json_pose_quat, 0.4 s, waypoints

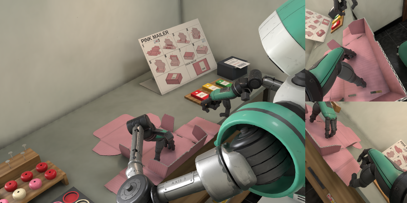R 440 -219 76, 22 10 -97, 88 40 24, 26, tips 16 18 107, 17 75 108, 7 43 75, -10 40 66, -21 39 60. L 483 41 19, -1 1 -100, -17 98 1, 96, tips 15 9 124, 21 -102 125, 4 -102 125, -12 -102 122, -28 -101 104. Base. Camera -194 723 808, 62 -60 -50, -73 -68 -9
{"right": {"position": [0.440, -0.219, 0.076], "rotation": [0.066, 0.537, 0.835, 0.102], "gripper": 0.026, "thumb": [0.016, 0.018, 0.107], "index": [0.017, 0.075, 0.108], "middle": [0.007, 0.043, 0.075], "ring": [-0.010, 0.040, 0.066], "little": [-0.021, 0.039, 0.060]}, "left": {"position": [0.483, 0.041, 0.019], "rotation": [0.006, 0.086, -0.996, -0.007], "gripper": 0.096, "thumb": [0.015, 0.009, 0.124], "index": [0.021, -0.102, 0.125], "middle": [0.004, -0.102, 0.125], "ring": [-0.012, -0.102, 0.122], "little": [-0.028, -0.101, 0.104]}, "base": [0.000, 0.000, 0.000]}

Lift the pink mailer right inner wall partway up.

{"right": {"position": [0.432, -0.238, 0.047], "rotation": [0.104, 0.635, 0.755, 0.126], "thumb": [0.016, 0.018, 0.106], "index": [0.016, 0.075, 0.108], "ring": [-0.010, 0.040, 0.067]}, "left": {"position": [0.484, 0.041, 0.001], "rotation": [0.005, 0.087, -0.996, -0.007], "gripper": 0.095, "thumb": [0.015, 0.008, 0.124], "middle": [0.004, -0.103, 0.125], "ring": [-0.013, -0.103, 0.122], "little": [-0.028, -0.102, 0.104]}}
